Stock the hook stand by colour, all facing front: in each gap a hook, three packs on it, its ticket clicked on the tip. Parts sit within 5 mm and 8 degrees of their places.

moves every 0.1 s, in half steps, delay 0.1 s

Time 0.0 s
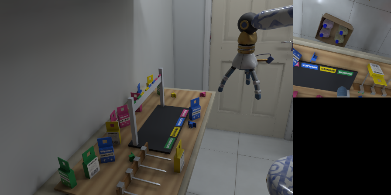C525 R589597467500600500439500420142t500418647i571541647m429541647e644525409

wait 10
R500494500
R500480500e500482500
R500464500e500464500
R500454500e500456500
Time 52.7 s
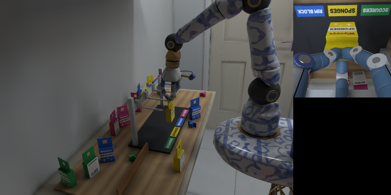C525 R519614496492600505420496440001t500492646i507503646m491505647e587514461

R449498519e447516493
R461500517
R470504513t500505497i492497495m509495495
R483504508t500502499i497499498m503498498
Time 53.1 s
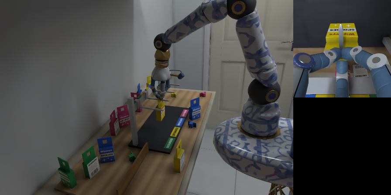C525 R508614501492600505420497440001t500492646i507503646m491505647e576517460

Rt500499500i501500500m499500500
Rt500499500i501501500m499501500
Rt500498500i502501500m499501500
Rt500498500i502502500m498501500
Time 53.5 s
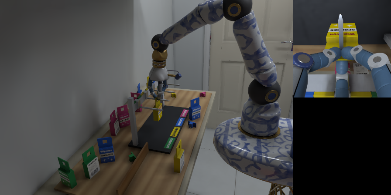C525 R506614502492600505420496440004t500490646i508503646m490506647e574518460

Rt500496500i503503500m496502500
Rm496503500
Rt500498500i502501500m496502500
Rm499501500
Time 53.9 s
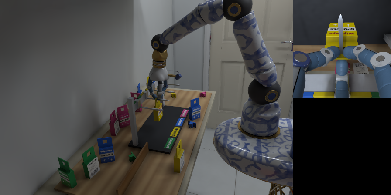C525 R506615502492600505420496440010t500487646i511505646m487507647e574518460

Rt500501500
hold
hold
R500476500t500495500i505503500m497502500
R500454498i505504500
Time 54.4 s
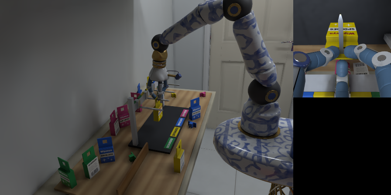C525 R506615502492600505420496440012t500487646i512505646m486508647e574518460

R504446489500496500500m498501500
R505450478500490498500t500498500
R509470457499480496500i501501501
R514494433501468496500
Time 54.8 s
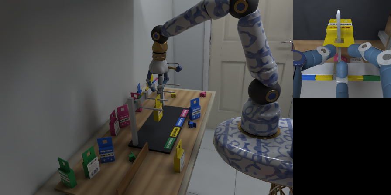C525 R506604499492600505422496437021t500482646i516509646m484510647e579516460

R521512407501456494500
R524522388499448494500
R525528380499446494500
R526530377499446494500
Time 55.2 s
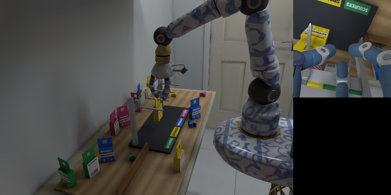C525 R510606480494600503445499416022t500481646i517509647m484510647e587514458

R528530377499446494500
R529530379499446494500
R526528386497450495500
R524526396497454495500
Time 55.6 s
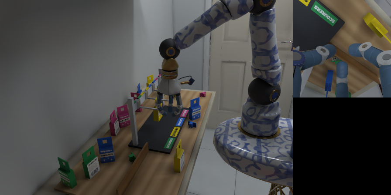C525 R516612453497600502483501401022t500481646i517509647m484510647e590513455

R518520422497466497500
R512512450498478498500
R505506476498490498500
hold
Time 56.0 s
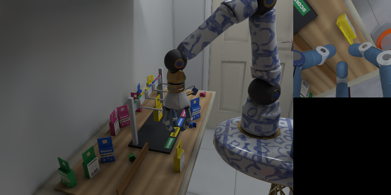C525 R520617436500600501510501400022t500481646i517509647m484510647e589514452

R500500500
hold
R500502500
R500516500
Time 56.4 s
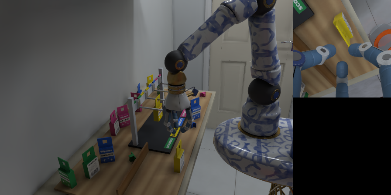C525 R520617435500600500511500401022t500481646i517509647m484510647e589514451

R500536502
R500554502500500502500
R502562500t500502501i497499500m502499500
R502554500t500504501i495497500m504498500e473510479
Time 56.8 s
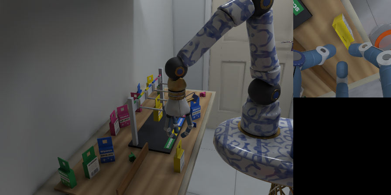C525 R520624435500600500511500401022t500481646i517509647m484510647e585515450

R500540502t500504500i495497500
R502520500t500506500i495497500m504497500
R500504500t500506500i495497500m504497500
Rt500505500i495497500m504497500
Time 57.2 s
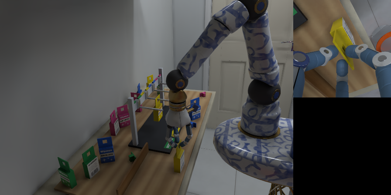C525 R521633435500600500511500401012t500486647i512507647m487507647e580516447

Rt500506500i494497500m505498500
R500500500t500501500i499499499m505498500
R500498500t500500499m506497499
R500484500t500504498i495497497m503499498
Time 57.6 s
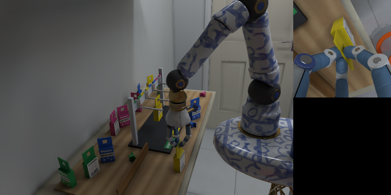C525 R521633435499600500511500401004t500491648i509506649m491505648e580516447

R500466500t500508497i489494495m505498497
R500448500t500510496i485492493m509495494
R500438500t500510495i485491491m512494492
R500446500
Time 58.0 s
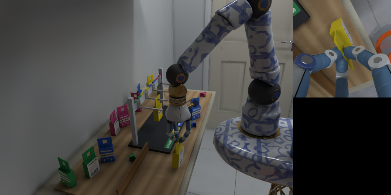C525 R521627435499600500511500401001t500493647i509506648m492504647e584515449

R500462502m511495493
R500480500m511496494
hold
hold
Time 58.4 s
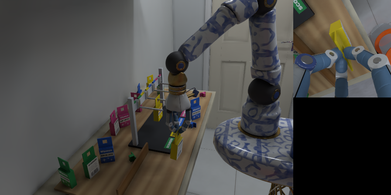C525 R521618435499600500511500401000t500493647i508505648m493503646e589514451

R500500500
R500498502500502500500
R506496509500512500500
R513492520498526502500
